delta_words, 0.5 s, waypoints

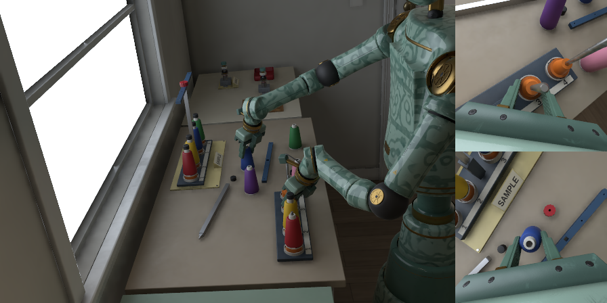R -24 865 1698, -23 94 26, 74 0 67, 39. L 104 883 1371, -35 86 37, 75 1 66, 42. Base. Camera 936, -5 45 89, 99 11 0

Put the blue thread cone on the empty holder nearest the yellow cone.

R right 0 tipaway 0 close 4 L down 12 tipaway 0 close 3 B500500500
